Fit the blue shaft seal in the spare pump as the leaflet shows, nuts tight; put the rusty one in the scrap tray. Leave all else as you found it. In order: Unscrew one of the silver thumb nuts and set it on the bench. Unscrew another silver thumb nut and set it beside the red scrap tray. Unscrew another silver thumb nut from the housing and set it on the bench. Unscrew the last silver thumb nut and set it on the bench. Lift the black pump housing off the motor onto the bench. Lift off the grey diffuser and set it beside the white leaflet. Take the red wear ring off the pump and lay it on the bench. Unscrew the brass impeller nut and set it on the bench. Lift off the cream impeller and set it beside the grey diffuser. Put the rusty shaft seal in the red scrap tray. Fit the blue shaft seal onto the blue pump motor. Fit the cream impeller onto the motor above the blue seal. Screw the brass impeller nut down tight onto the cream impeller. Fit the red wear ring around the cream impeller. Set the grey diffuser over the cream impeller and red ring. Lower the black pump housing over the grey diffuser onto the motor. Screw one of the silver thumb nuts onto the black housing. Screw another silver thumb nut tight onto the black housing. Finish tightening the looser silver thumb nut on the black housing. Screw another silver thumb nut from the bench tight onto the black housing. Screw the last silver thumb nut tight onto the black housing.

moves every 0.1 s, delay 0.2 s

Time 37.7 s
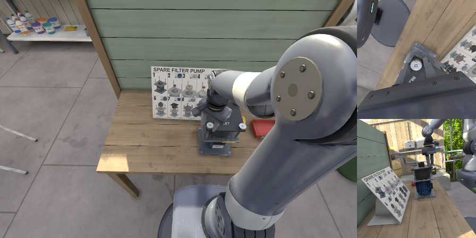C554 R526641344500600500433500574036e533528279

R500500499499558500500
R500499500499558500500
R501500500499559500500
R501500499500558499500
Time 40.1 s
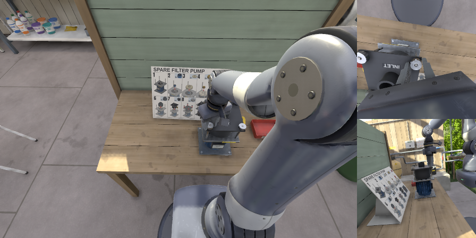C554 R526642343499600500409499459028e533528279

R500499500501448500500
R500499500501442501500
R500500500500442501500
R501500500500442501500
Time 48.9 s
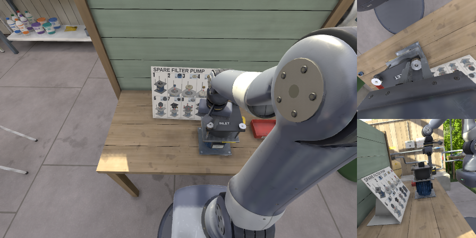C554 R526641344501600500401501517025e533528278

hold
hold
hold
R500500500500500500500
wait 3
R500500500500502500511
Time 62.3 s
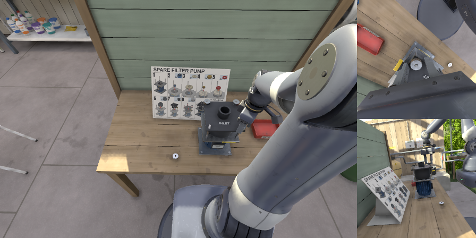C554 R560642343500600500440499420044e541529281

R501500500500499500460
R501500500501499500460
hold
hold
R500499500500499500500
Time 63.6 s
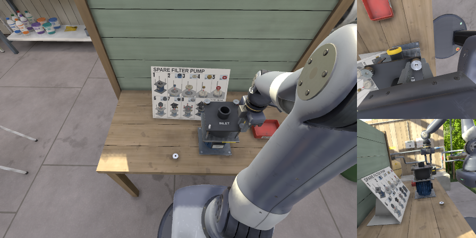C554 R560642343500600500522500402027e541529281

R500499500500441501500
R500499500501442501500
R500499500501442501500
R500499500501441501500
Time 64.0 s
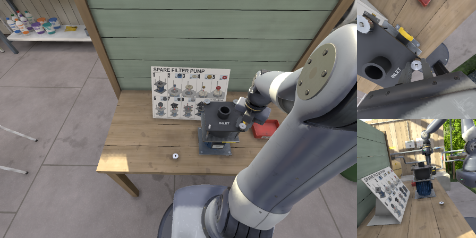C554 R560642343500600499590500456027e541529281

R500499500501442501500
R500499500501442501500
R500499500500441501500
R500499500500441501500
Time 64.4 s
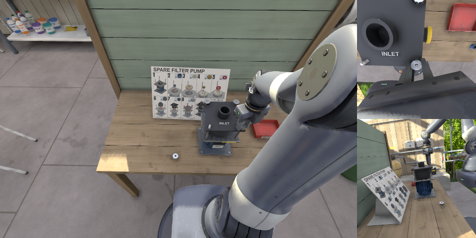C554 R560642343500600500591500542027e541529281

R500499500500442501500
R500499500500441501500
R500499500500441501500
R500499500500441501500
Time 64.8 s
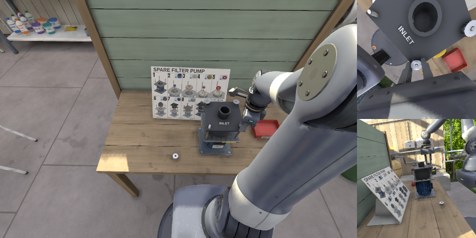C554 R560642343500600500524500597027e541529281

R500499500500441501500
R500499500500445500500
R500499500501457500500
R500499500501473500500
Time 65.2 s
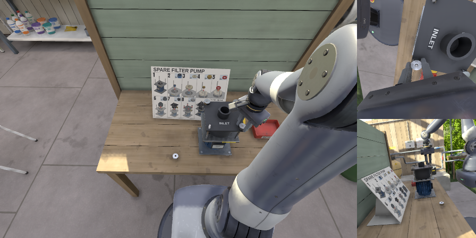C554 R560642343500600500440500580027e541529281

R500499500500487500500
R500499500500496501500
hold
hold
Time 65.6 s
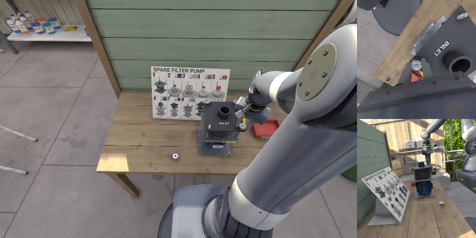C554 R560642343500600500416500554027e541529281

R500499500501510500510
R500499500500523500500
R500500499500538500500
R500501499500551500500
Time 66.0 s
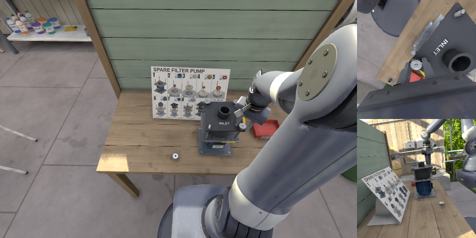C554 R560642343500600500422500563036e541529281

R500500499500557500500
R500500500499559500500
R500500500499559500500
R500499499500557500500
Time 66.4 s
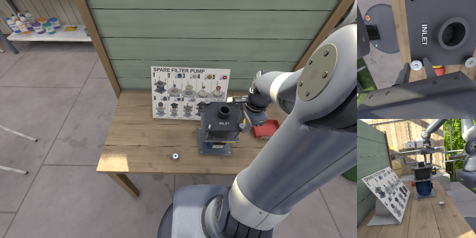C554 R560642343500600500489500599037e541529281

R501499499500558500500
R501500500499559500500
R500500500499559500500
R500500499500558499500
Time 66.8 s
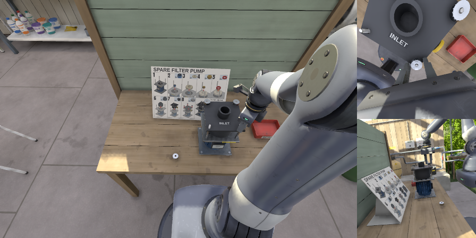C554 R560642343500600500570500571037e541529280

R500500499500558499500
R500500500500559500500
R500499500500559500500
R500499500500559500500
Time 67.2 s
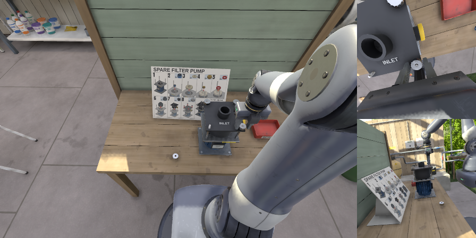C554 R560642343500600500600500490037e541529280

R500500500500559500500
R501500500500559500500
R501500499500558500500
R500500499500558501500
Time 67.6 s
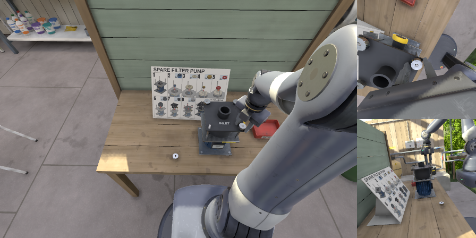C554 R560642343500600500554500416037e541529280

R500500500500558501500
R500499500499559500500
R500499500499558500500
R500500499500558500500
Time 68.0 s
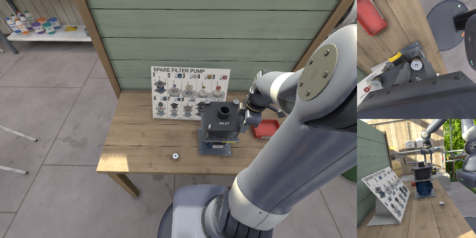C554 R560642343500600500469500405037e541529281

R501500499500559499500
R501500500499557499500
R500500500500544500500
R500499500500527500464
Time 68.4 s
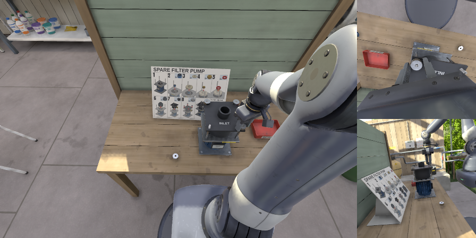C554 R560642343500600500407500464037e541529280

R500499499500504500500
R500500500500483500500
R500500499500463500500
R500500499500448500500
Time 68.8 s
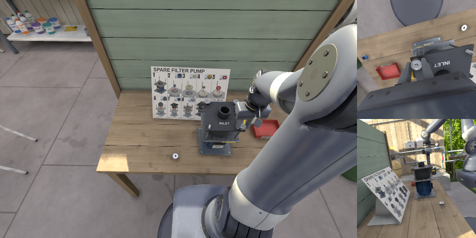C554 R560642343500600500400500490027e541529280

R500500499500442501500
R500500499501441501500
R500500500501442501500
R500500500500441500500
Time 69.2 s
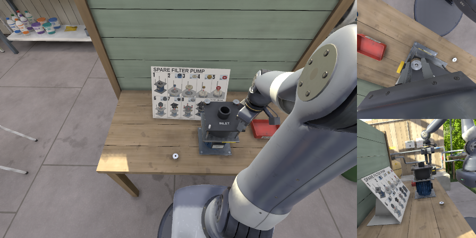C554 R560642343500600500436500423027e541529280

R500500500500442500500
R500500500500441500500
R500500500501441500500
R500500500501441501500
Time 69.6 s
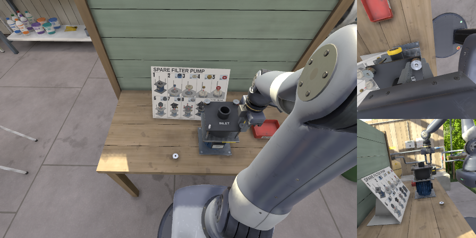C554 R560642343500600500519500402027e541529281

R500500500501441501500
R500500500501441501500
R500500500501440501500
R500500500501442501500
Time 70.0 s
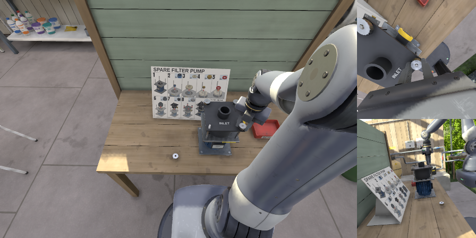C554 R560642343500600500589500454027e541529281

R500500500501442501500
R500500500501441501500
R500500500500442501500
R500500500500441501500
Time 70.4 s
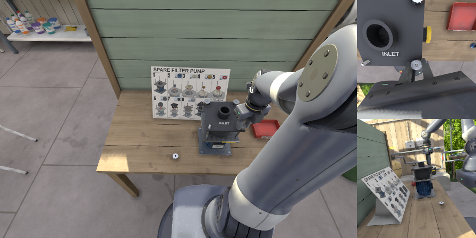C554 R560642343500600500592500540027e541529280

R500500500500442501500
R500500500500442501500
R500500500500442501500
R500500500500442500500
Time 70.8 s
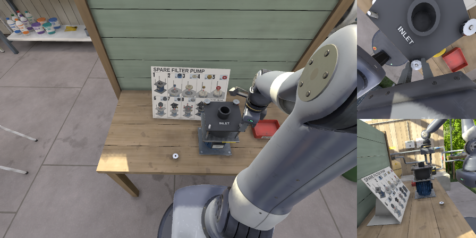C554 R560641343500600500526500597027e541529280

R500500500501441500500
R500500500501443501500
R500500500501457501500
R500500500501471500500
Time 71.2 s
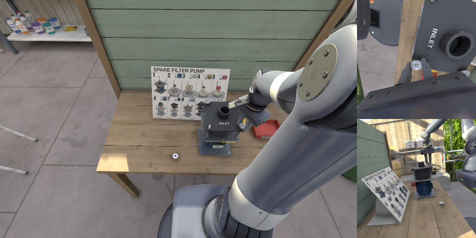C554 R560641343500600500441500581027e541529280

R500500500501484500500
hold
hold
hold
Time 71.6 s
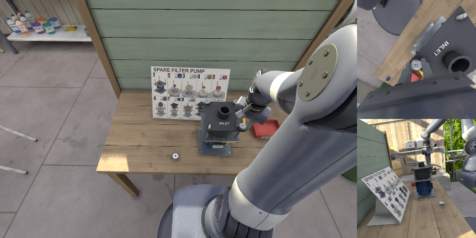C554 R560641343500600500416500554027e541529280

hold
hold
R499501500
hold
hold
R500500500500500500500
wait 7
R500500500500510501510
R499501500500523501509
R499501500500538500500
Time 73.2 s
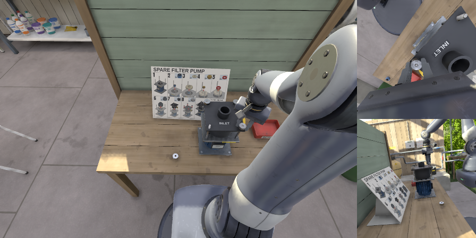C554 R560641343500600500417500556027e541529280

R500500499500552500500
R500499499500557500500
R500500500500558500500
R500500500499558500500
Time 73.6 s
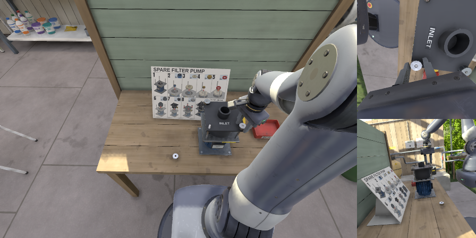C554 R559642343500600500467499594036e541529280

R501500499499558500500
R501500500499559500500
R500500500500558500500
R500499500500559500500
